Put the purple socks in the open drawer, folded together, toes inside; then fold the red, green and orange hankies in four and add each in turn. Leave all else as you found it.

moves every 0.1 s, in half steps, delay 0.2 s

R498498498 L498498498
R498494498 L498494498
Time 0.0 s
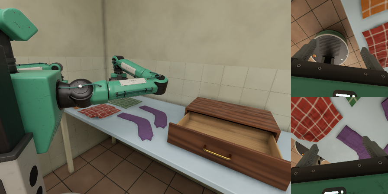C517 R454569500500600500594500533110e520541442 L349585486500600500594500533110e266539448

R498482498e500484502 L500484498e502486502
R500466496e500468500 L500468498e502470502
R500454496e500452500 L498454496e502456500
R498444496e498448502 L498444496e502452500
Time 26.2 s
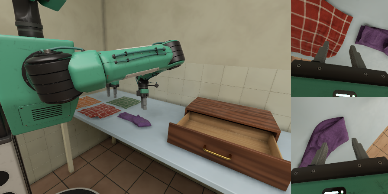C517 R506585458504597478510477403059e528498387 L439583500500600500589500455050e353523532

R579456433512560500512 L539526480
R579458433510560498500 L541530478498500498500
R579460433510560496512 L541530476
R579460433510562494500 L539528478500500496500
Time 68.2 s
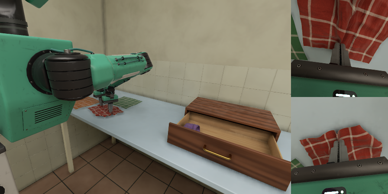C517 R439609493500600500418500443002e496511433 L408610526500600500431500427002e321533503

R522416503500478500500 L508414490500496500500
R532406503500472500500 L516404489500496500500
R544408502500472500500 L529406487500494500500e524460509
R572424503500474500500e541464466 L555424484500490500500
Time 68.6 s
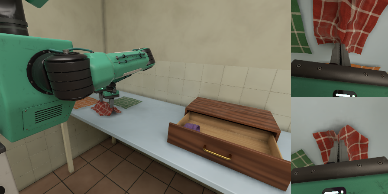C517 R442596494500600501425501433002e501503429 L410597525500600500433500426002e321527504

R596444502500478500500 L579444483500488500500
R606466502500482500500 L591464482500486500500
R600480502500486500500 L589478484500486500500
R576486501500490500500 L567486487500490500500
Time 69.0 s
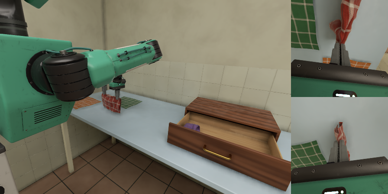C517 R458582494500600501438501421002e511497421 L422582523500600500438500421002e334521506

R550490498500494500500 L542490492500494500500
R524494497 L520494495
hold
hold
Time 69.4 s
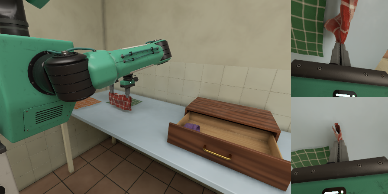C517 R473580495500600500443500418002e516497416 L435580521500600500444500417002e344521507

hold
hold
hold
hold
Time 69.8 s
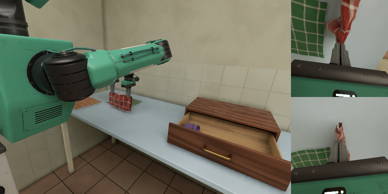C517 R473580495500600500443500418002e516497416 L435580521500600500444500417002e344521507

hold
hold
hold
hold
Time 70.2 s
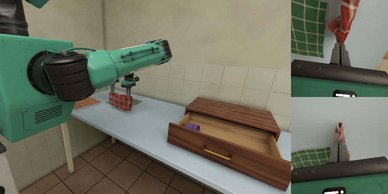C517 R473580495500600500443500418002e516497416 L435580521500600500444500417002e344521507

hold
hold
hold
hold
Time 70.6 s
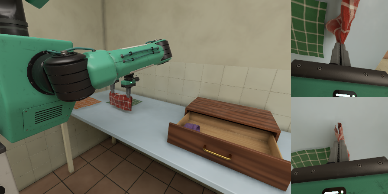C517 R473580495500600500443500418002e516497416 L435580521500600500444500417002e344521507

hold
hold
hold
hold
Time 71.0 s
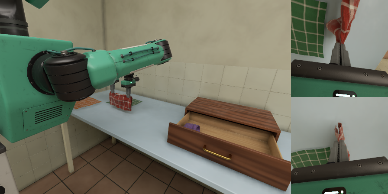C517 R473580495500600500443500418002e516497416 L435580521500600500444500417002e344521507

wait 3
R516504499500498500500 L516504497
R534512497500498498500 L536512493502498498500
R553528488504498496500 L555528484506498496500
R555540476510498494500 L557542474510500494500e544520494
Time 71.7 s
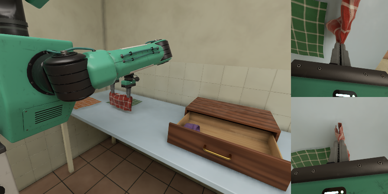C517 R475580495500600500444500417002e517498415 L437581520500600500444500417002e347522506

R526550459514500491500 L524552461514500491500e508520498
R486554447519500487500e515498483 L486554449519500487500
R460558440519500487500 L458556442519500487500
R456548442518500489500 L456552440517500487500
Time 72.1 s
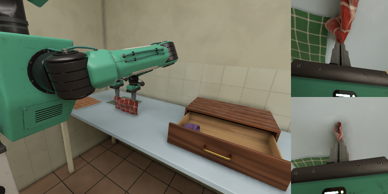C517 R482592487507599510444512418002e523500410 L444592513506599510444512418002e348526506

R458556438516500489500 L458556440516498489500
R462554438516500489500 L462554440516500489500
R464552441514500491500 L462552442514500491500
R466548445512500492500 L464550447512500490500
